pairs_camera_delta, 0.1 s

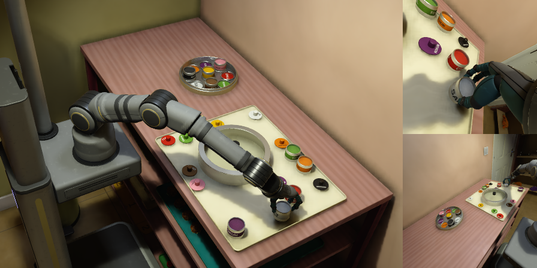R 239 217 1411, -5 73 68, 97 -13 21, 40, tips 9 15 104, 26 65 105, 4 68 105. Base. Camera 1141, 5 -74 -67

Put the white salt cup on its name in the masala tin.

position x=+1 y=-10 z=-8 grip=-14 thumb thumb_x=+8 thumb_y=+31 thumb_z=-10 index index_x=-9 index_y=-22 index_z=-6 middle middle_x=+0 middle_y=-14 middle_z=-3 | base forward=+0 left=+0 turn_left=+0.0
